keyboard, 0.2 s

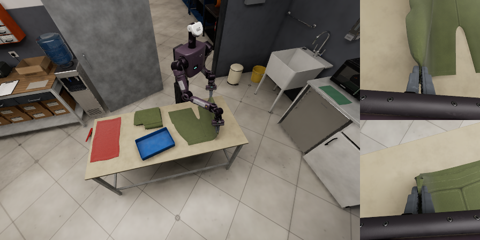R 312 1241 812, 2 91 -42, -100 0 -4, 6. L 294 1172 1234, 2 88 -47, -100 0 -5, 4. Base. Camera 1329, -3 79 61, 100 4 0

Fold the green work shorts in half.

R> r1 w1 x2 L> a1 x4
